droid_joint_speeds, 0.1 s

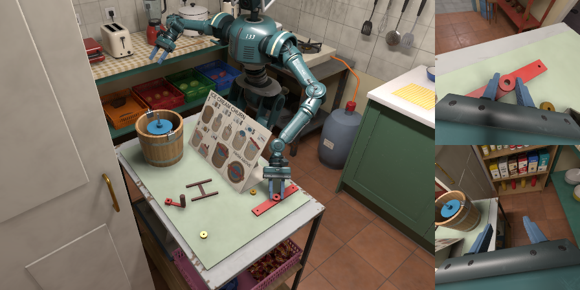R joints 82 71 -66 132 -124 78 60, 485 -272 1145, 77 0 -64, 0 -100 -1, 65. L joints 58 65 -86 68 -155 39 88, 556 615 854, 57 52 -64, 67 -74 0, 34. Torso joints 435. Base. Camera 1313 1044 1835, -53 -55 -64, -71 70 0

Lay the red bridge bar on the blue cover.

[0.00, 0.03, 0.01, 0.01, 0.01, -0.01, 0.00, 0.41, 0.02, 0.12, 0.02, 0.23, -0.02, 0.12, 0.02, 1.00, 0.000, 0.000, 0.000, 0.00]
